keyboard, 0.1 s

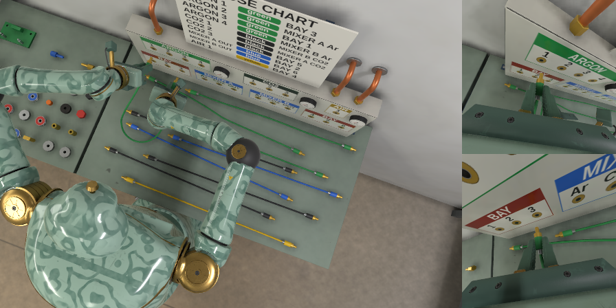R -197 1158 421, 4 74 68, 91 25 -33, 15. L -267 1044 445, 40 74 54, 91 -26 -33, 15. Base. Camera 2072, 0 99 16, 100 0 0

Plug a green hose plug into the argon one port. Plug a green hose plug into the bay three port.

R> d4 w3 x15 L> w5 x15
